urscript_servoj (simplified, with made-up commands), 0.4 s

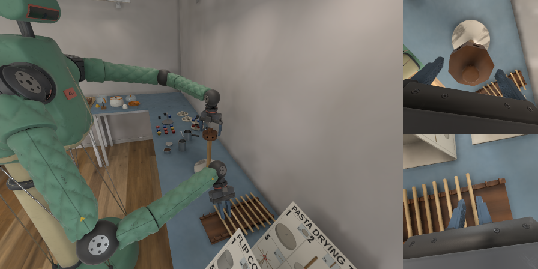R joints 28 36 -35 92 12 -105 -76, 786 -429 79, 9 -52 -85, -99 -17 0, 23. L joints 80 24 -88 90 80 -88 118, 817 -18 293, 0 0 -100, 78 -62 0, 107. Torso joints 871. Base. Camera 534 -930 789, 22 85 -48, 97 -23 3
right: servoj([0.4878, 0.6222, -0.6138, 1.6034, 0.2142, -1.8349, -1.3318])
right: rq_move(202)
left: servoj([1.3923, 0.4155, -1.5301, 1.5768, 1.4001, -1.5374, 2.0612])
left: rq_move(8)
set_torso([0.871])
set_base([0.000, 0.000, 0.0000])

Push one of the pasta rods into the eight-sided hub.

right: servoj([0.4861, 0.6212, -0.6152, 1.5964, 0.2127, -1.8270, -1.3310])
left: servoj([1.3925, 0.4171, -1.5295, 1.5772, 1.4003, -1.5379, 2.0598])
set_base([0.000, 0.000, 0.0002])
